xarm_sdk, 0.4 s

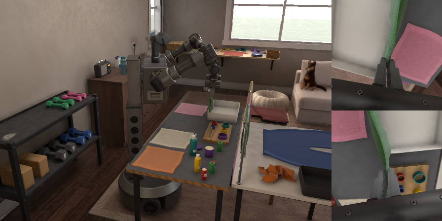R 479 -86 210, 0 0 -100, 97 -23 -1, 6. L 516 70 209, 0 0 -100, -97 23 0, 5. Base. Camera 24 -2167 906, 5 93 -36, 100 -5 1
right.set_servo_cartesian([478.8, -86.1, 210.0, -179.7, -0.1, 77.0])
right.set_gripper_position(46)
left.set_servo_cartesian([515.8, 70.1, 209.0, 179.9, 0.2, -103.2])
left.set_gripper_position(36)
base.move(0.0, 0.0, 0.0)

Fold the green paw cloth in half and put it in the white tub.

right.set_servo_cartesian([498.8, -45.7, 204.9, -179.7, 0.0, 73.0])
right.set_gripper_position(56)
left.set_servo_cartesian([546.0, 108.1, 204.6, 179.9, 0.1, -107.2])
left.set_gripper_position(14)
base.move(-0.1, 0.0, 0.0)
